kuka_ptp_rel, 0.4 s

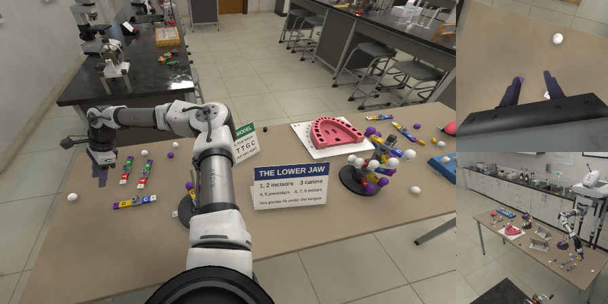R joints 15 96 -103 78 -54 67 -68, 737 318 111, -26 39 -88, 85 53 -2, 47. Torso joints 682. Base. Head -13 46. Camera 249 -18 655, 68 -15 -72, -22 -98 0

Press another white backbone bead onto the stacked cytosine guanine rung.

PTP_REL {A1 -10.62, A2 -1.30, A3 -3.58, A4 -8.05, A5 -0.31, A6 -10.00, A7 14.74}
SET_torso({t1 -1.5})
